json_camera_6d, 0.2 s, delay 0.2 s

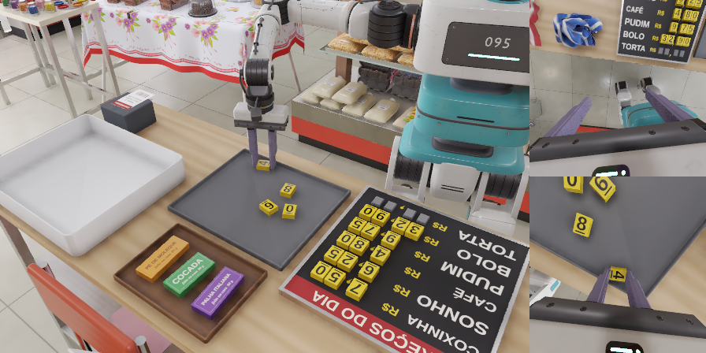R -2 -38 1196, 5 79 61, -97 -11 22, 36. L 595 -152 829, 4 79 61, -93 -19 31, 128. Base. Camera 1573, -5 -79 -61
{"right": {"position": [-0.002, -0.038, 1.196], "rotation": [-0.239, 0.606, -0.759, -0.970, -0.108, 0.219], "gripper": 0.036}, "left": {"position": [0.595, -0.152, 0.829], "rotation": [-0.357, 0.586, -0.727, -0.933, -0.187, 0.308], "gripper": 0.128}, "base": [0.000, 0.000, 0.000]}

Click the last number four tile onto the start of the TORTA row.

{"right": {"position": [-0.002, -0.043, 1.192], "rotation": [-0.239, 0.605, -0.759, -0.970, -0.108, 0.219], "gripper": 0.025}, "left": {"position": [0.595, -0.152, 0.829], "rotation": [-0.357, 0.586, -0.727, -0.933, -0.187, 0.308], "gripper": 0.128}, "base": [0.000, 0.000, 0.000]}
